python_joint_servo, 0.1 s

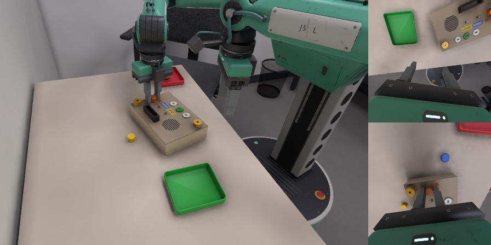R joints 86 41 -89 100 86 -88 -32, 594 -187 64, 2 1 -100, -100 -3 -2, 22. L joints 106 26 -97 105 104 -86 -133, 524 53 172, 0 0 -100, -51 -86 0, 70. Torso joints 500. Base. Camera 901 398 506, -46 -62 -63, -83 56 6
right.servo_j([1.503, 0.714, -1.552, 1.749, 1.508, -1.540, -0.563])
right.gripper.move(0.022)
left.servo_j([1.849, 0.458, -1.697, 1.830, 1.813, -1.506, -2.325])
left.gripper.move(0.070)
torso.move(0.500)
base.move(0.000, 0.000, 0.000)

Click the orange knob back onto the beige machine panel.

right.servo_j([1.483, 0.710, -1.564, 1.738, 1.500, -1.524, -0.568])
right.gripper.move(0.000)
left.servo_j([1.850, 0.455, -1.696, 1.820, 1.817, -1.510, -2.332])
torso.move(0.498)
